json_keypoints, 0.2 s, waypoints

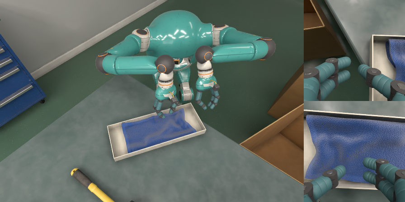R 596 -143 89, 27 5 -96, 33 -94 5, 26, tips 0 -22 146, 12 21 147, -12 21 146. L 580 46 93, 44 15 -88, 23 -97 -5, 11, tips 0 14 145, 12 -14 147, -12 -14 147. Camera 1039 -243 773, -60 5 -80, 9 100 -1
{"right": {"points": [563.3, -148.2, 204.0, 588.0, -121.1, 87.5, 603.2, -164.2, 89.6], "thumb": [0.0, -21.9, 145.7], "index": [11.5, 21.0, 146.9], "middle": [-11.5, 20.7, 146.4]}, "left": {"points": [526.7, 28.3, 199.3, 583.4, 31.1, 92.5, 576.5, 61.1, 94.0], "thumb": [0.0, 14.2, 145.3], "index": [11.5, -13.6, 146.8], "middle": [-11.5, -13.7, 146.6]}}

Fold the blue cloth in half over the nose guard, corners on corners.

{"right": {"points": [573.4, -199.4, 202.8, 603.3, -170.7, 87.9, 617.5, -213.7, 89.8], "thumb": [0.0, -22.0, 145.6], "index": [11.5, 21.2, 146.8], "middle": [-11.5, 20.8, 146.3]}, "left": {"points": [531.1, 1.4, 197.8, 585.5, 12.2, 90.8, 580.5, 33.8, 92.8], "thumb": [0.0, 10.9, 144.3], "index": [11.5, -9.6, 145.8], "middle": [-11.5, -10.2, 145.6]}}
